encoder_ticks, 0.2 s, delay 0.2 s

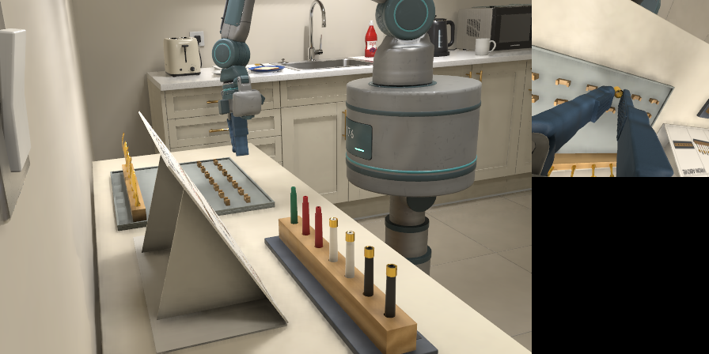R joints 17 42 122 34 22 -50, 455 -73 99, 0 21 -98, -2 98 21, 11. Torso joints 275. Base. Camera 785 1216 444, -28 -91 -30, -95 30 -4
2236,2531,3441,2435,2294,1476,11,275,0,0,2048

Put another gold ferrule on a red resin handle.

2130,2441,3485,2443,2312,1577,0,275,0,0,2048
